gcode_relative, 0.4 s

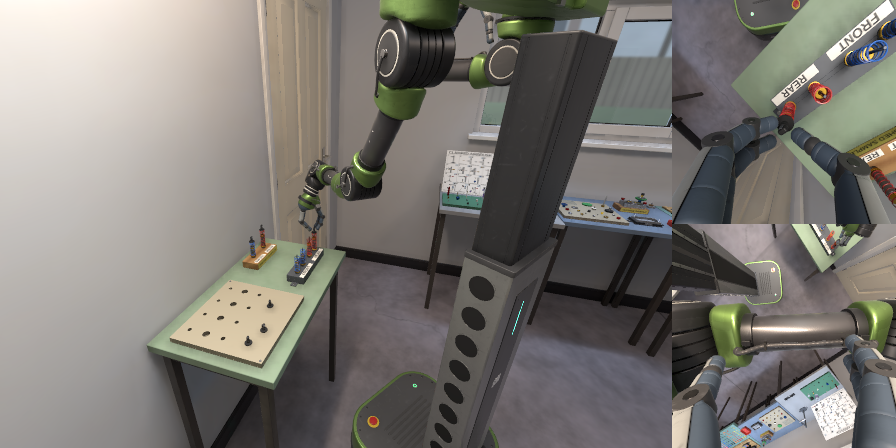R 250 -232 1642, 0 0 -100, 100 0 0, 126, tips 0 -75 146, 12 74 147, -12 74 147. L 603 107 963, -4 -13 -99, 20 97 -13, 14, tips 0 16 145, 12 -15 147, -12 -15 146. Base. Camera -365 775 1537, 70 -57 -43, -63 -78 2

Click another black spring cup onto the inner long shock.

T1 G91 G1 X0.1 Y-0.4 Z-0.1
T2 G91 G1 X-23.8 Y39.4 Z34.2 A0.4 B0.2 C2.9 S14.2
